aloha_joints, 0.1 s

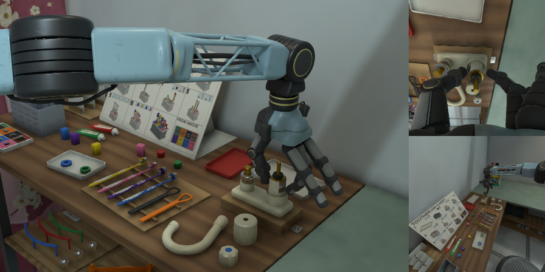R joints 45 78 71 66 109 -78 -98, 881 -229 105, 0 0 -100, 42 -91 0, 42, tips 0 -34 176, 30 125 157, 0 32 178, -30 125 157. Torso joints 549. Camera 347 -1058 683, 36 83 -44, 92 -40 0
[0.792, 1.357, 1.242, 1.157, 1.900, -1.364, -1.707, 0.28, 0.000, -0.034, 0.176, 0.030, 0.125, 0.157, 0.000, 0.032, 0.178, -0.030, 0.125, 0.157, 0.549]

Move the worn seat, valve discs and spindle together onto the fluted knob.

[0.793, 1.357, 1.242, 1.157, 1.900, -1.363, -1.706, 0.26, 0.000, -0.032, 0.176, 0.030, 0.125, 0.157, 0.000, 0.030, 0.178, -0.030, 0.125, 0.157, 0.549]
